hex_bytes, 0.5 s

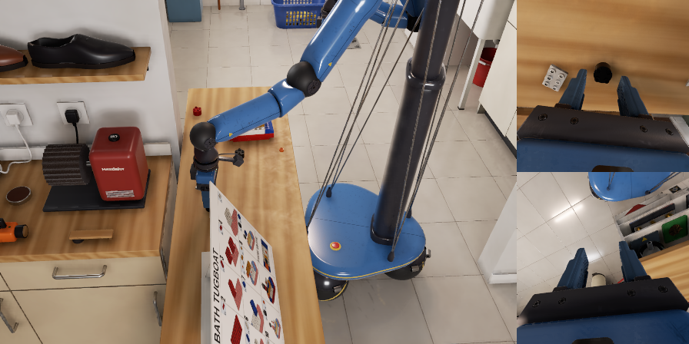R 265 877 1722, 0 100 0, -22 0 -97, 50. L -145 986 996, 0 100 0, -6 0 -100, 50. Base. Camera 1034, 0 67 75, 100 0 0

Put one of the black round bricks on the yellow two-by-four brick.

8008008008008008007918017FD95A800800800E60800800800
